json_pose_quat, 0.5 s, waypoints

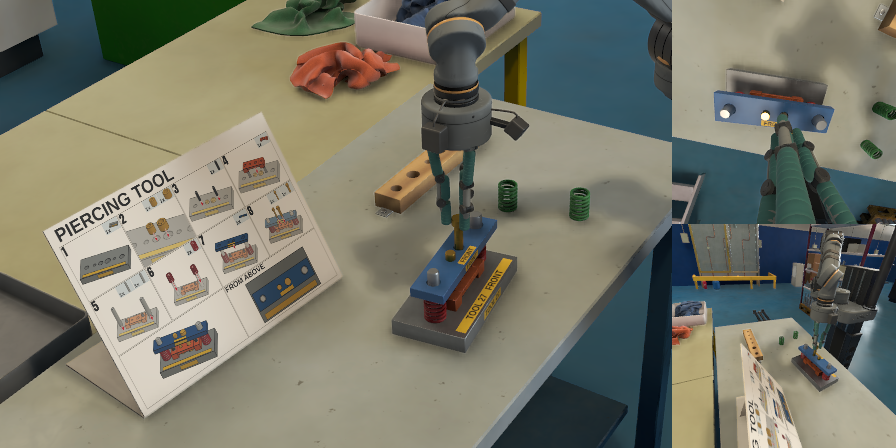R 428 315 154, -1 2 -100, 87 -49 -2, 21. Base. Camera -316 1513 1081, 53 -65 -55, -80 -59 -8
{"arm": {"position": [0.428, 0.315, 0.154], "rotation": [0.010, -0.864, -0.503, -0.001], "gripper": 0.021}, "base": [0.000, 0.000, 0.000]}

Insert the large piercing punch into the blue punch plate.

{"arm": {"position": [0.429, 0.313, 0.136], "rotation": [0.018, -0.926, -0.378, 0.001], "gripper": 0.009}}
